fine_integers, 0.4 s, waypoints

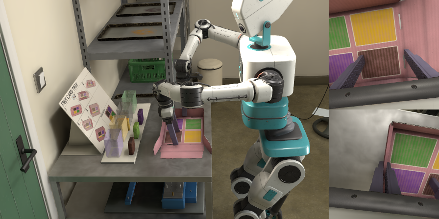R 410 -134 27, 0 0 -100, 0 100 0, 5. L 441 70 16, -20 0 -98, -1 100 0, 104. Base. Camera 278 1680 1003, 11 -88 -46, -99 -9 -7
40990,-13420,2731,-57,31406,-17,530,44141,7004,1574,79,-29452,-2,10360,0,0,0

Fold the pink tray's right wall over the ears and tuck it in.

41072,-13326,447,-51,31446,-10,2612,43943,7012,669,35,-29298,-66,10402,8,4,1
